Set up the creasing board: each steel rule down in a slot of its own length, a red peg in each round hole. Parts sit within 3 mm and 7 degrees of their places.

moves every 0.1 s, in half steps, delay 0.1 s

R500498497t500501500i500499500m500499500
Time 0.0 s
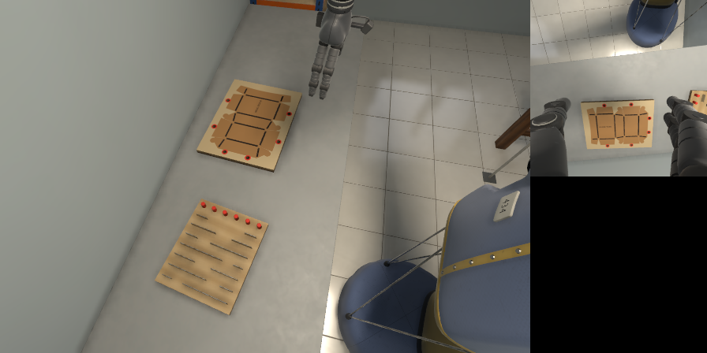C559 R538644424501600500458501409152t500408677i515590678m485590678e641532456

R504498499t500509500i500491500m500491500
R510500502t500512500i500488500m500488500
R519504507t500511499i500489499m500489499
R529508515t500508499i500490499m500490499
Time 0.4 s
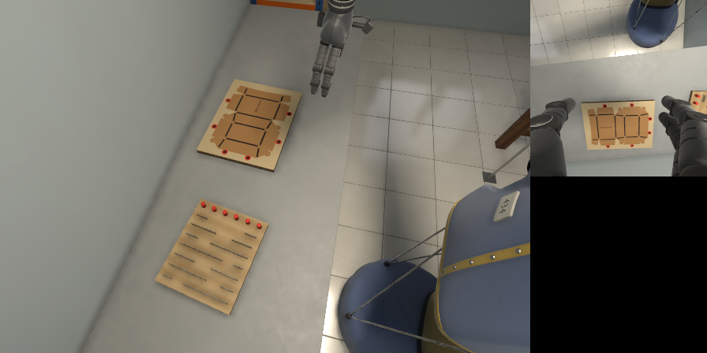C559 R540645425501600500458501409135t500420677i515578678m485578678e643533457

R541514523t500506500i500489500m500489500
R551518530t500506500i500488500m500488500e553512510
R557522533t500506500i500488500m500488500e559508505
R557522533t500507500i500488500m500488500e559514508
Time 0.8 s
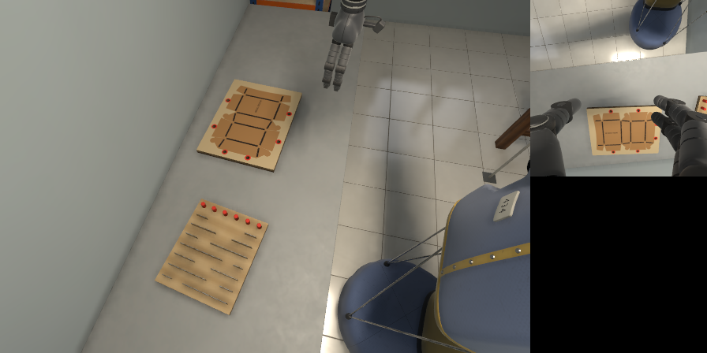C559 R550649433500600500458500409114t500428677i515564678m485564678e655536459

R557524533t500508500i500488500m500488500e557508502
R558524535t500509500i500488500m500488500e558512504
R558524535t500509500i500488500m500488500
R558526535t500509500i500488500m500488500e558536516
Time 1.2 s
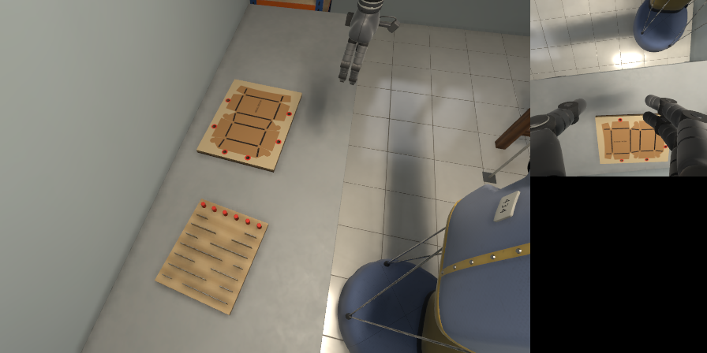C559 R563655441500600500458500409089t500438677i515550678m485550678e668540461

R558528535t500509500i500488500m500488500e555516500
R557528533t500510500i500488500m500488500e555516500
R555528532t500510500i500488500m500488500e555532509
R557530533t500512500i500488500m500488500e552520500
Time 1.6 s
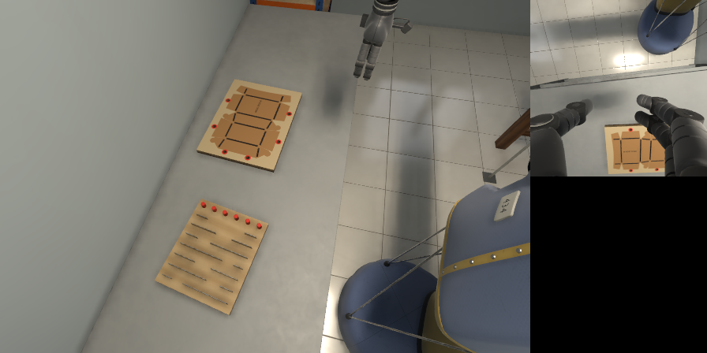C559 R576662450500600500458500409063t500450677i515535678m485535678e681545462

R558530535t500512500i500488500m500488500e552514493
R557528536t500512500i500488500m500488500e555530500
R557532536t500512500i500488500m500488500e555540506
R558534535t500512500i500495500m500495500e545512491
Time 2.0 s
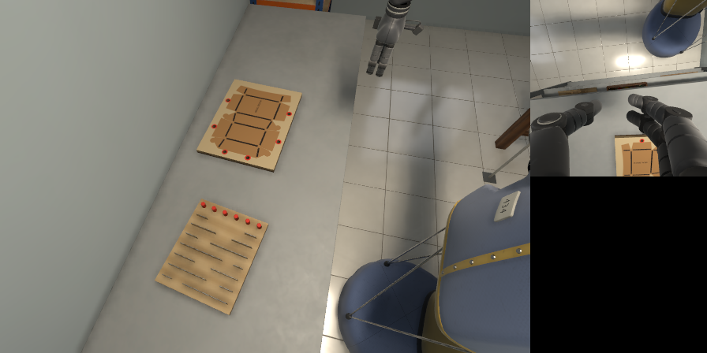C559 R589670459500600500458500409034t500465677i515521678m485521678e694551461

R555534535t500513500i500495500m500495500e540496482
R557532533t500513500e545512488
R554532533t500501499e546524495
R550532531t500503498i500495498m500495498e541522496
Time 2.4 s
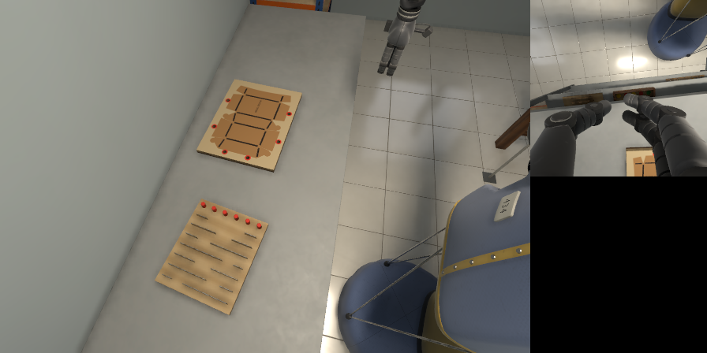C559 R602678467500600500458500409016t500478677i515517678m485517678e704553458

R543526526502498499500t500502500i500499500m500499500e529514494
R534520519t500507499i500497499m500497499e522508495
R523512512t500509498i500496499m500496499
R514506507t500502501i500501501m500501501
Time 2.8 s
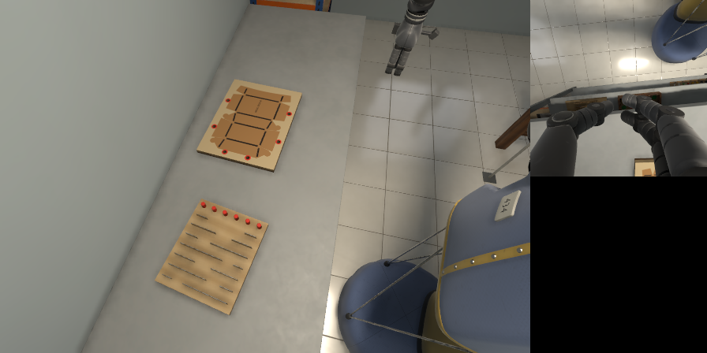C559 R610683472501600500458500409008t500483675i515513677m485513677e709555457

R508502504t500499500i500501500m500501500
Rt500498502i500503501m500503501
hold
hold
hold
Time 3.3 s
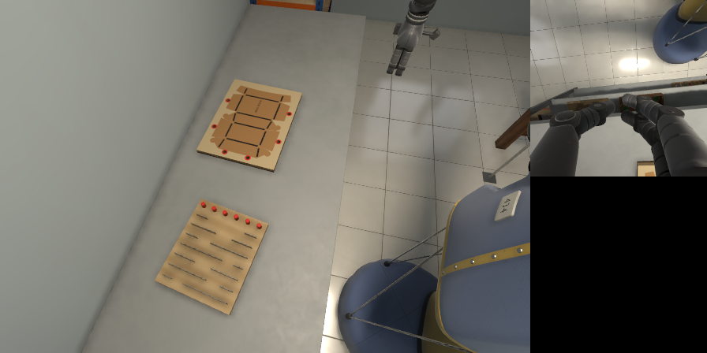C559 R611684473501600501458501409010t500483677i515515678m485515678e709555457

Ri500501500m500501500
hold
R500494494
hold
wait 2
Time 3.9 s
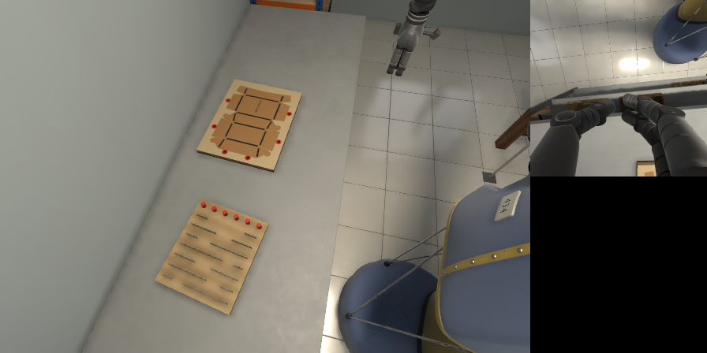C559 R611684473501600501458501409011t500483677i515516678m485516678e709555457

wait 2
R500498497e503502503
Re501498507
Re501496510
Re499496511
Re499494511
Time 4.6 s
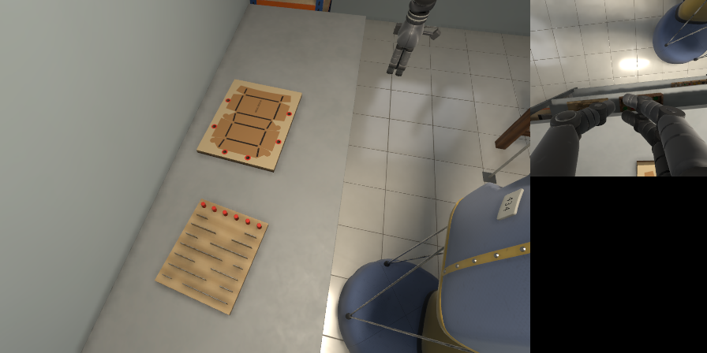C559 R611684473501600500458501409011t500483677i515516678m485516678e709553458

R500498497e498492513
Re497490515
Re497490515
Re497490515
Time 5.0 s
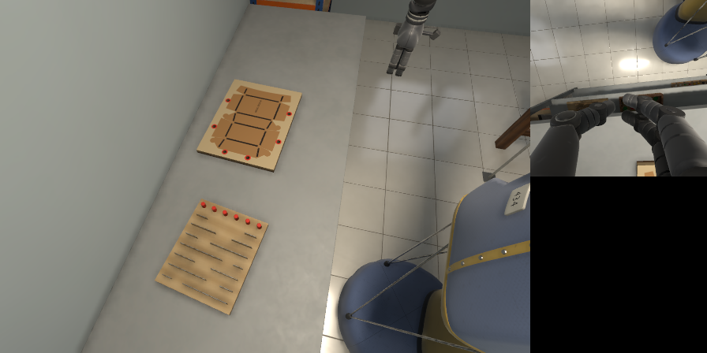C559 R611684473501600501458501409011t500483677i515516678m485516678e707551461

Re497490515
Re497490515
Re497490515
Re497490515
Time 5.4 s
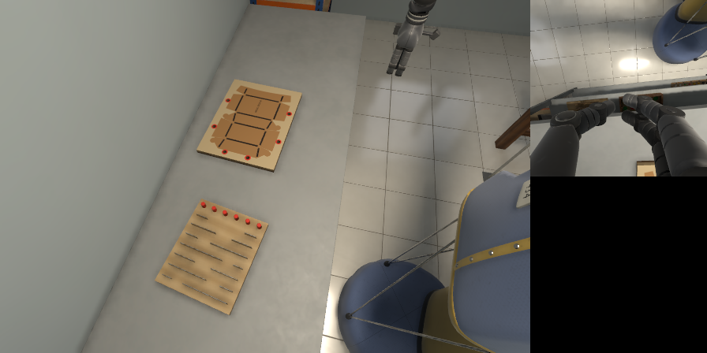C559 R611684473501600501458501409011t500483677i515516678m485516678e706548464

Re497490515
Re496490514
Re498492513
R499496496e498492513
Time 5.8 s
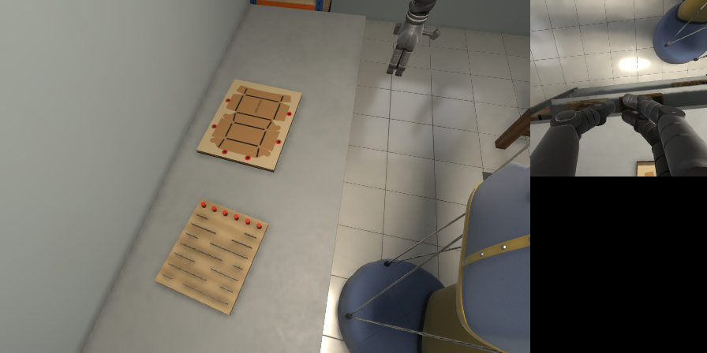C559 R611684473501600500458501409011t500483677i515516678m485516678e705546467

Re498492513
Re498492513
Re498492513
Re498492513
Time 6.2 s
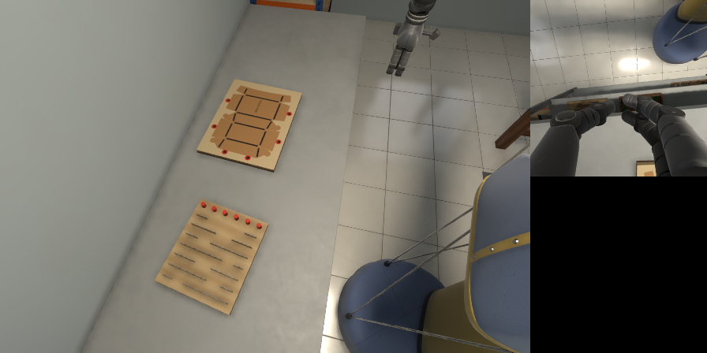C559 R611684473501600500458501409011t500483677i515516678m485516678e704543470

Re499494511
Re498494510
R500496494e499494508
Re499494508
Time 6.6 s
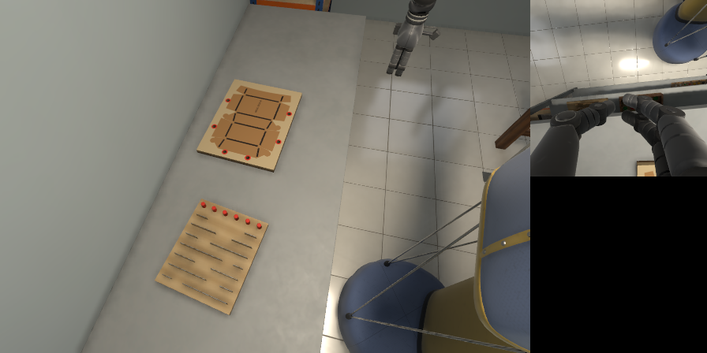C559 R611684473501600500458501409011t500483677i515516678m485516678e703542472

Re498494507
Re501498504
R500496497e503500503
hold
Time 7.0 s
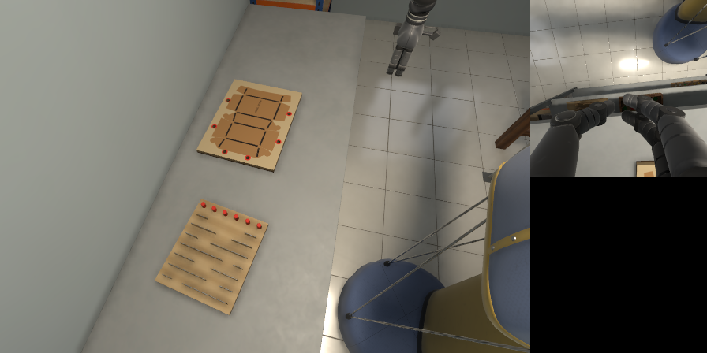C559 R611684473501600500458501409011t500483677i515516678m485516678e703542474

hold
hold
Re500496500
hold
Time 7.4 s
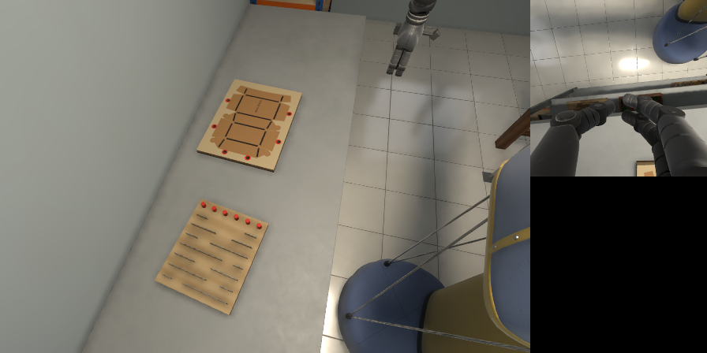C559 R611684473501600501458501409011t500483677i515516678m485516678e702541474

hold
R489496491
R479496481500502500500
R464496470
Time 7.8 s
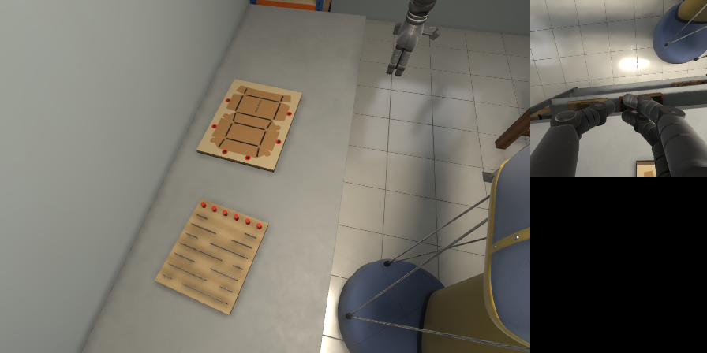C559 R609683472501600501458501409011t500483677i515516678m485516678e702545475

R453496463
R463498468
R479498481
R488496489
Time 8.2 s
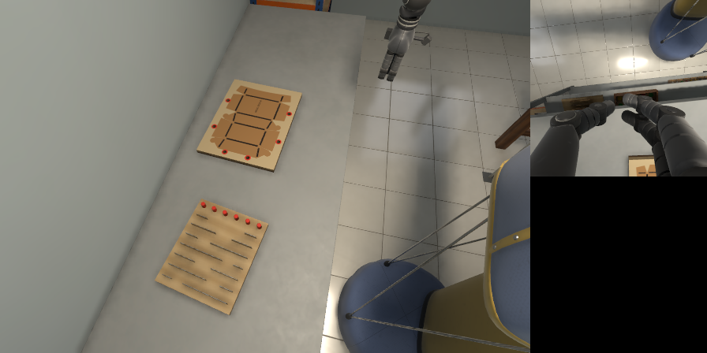C559 R601684466501600500457501410011t500483677i515516678m485516678e701566477

R491496489
R494496490500502500500
R492496491
R491496489
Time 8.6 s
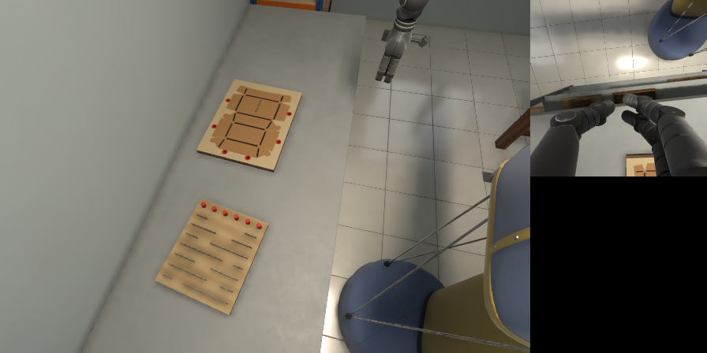C559 R599683464501600500457501410011t500483677i515516678m485516678e701572477

R489498491
R489496491
R491498489e493520501
R491498489e494504502
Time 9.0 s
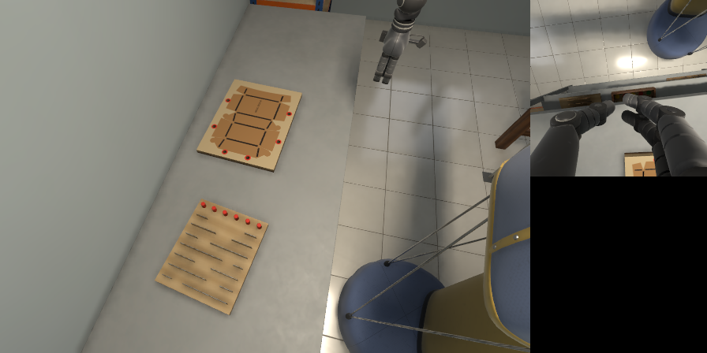C559 R597683463501600500457500410011t500483677i515516678m485516678e700580477

R488496489e493498504
R490496488e493498504
R489496491e493498504
R491498489e493496504
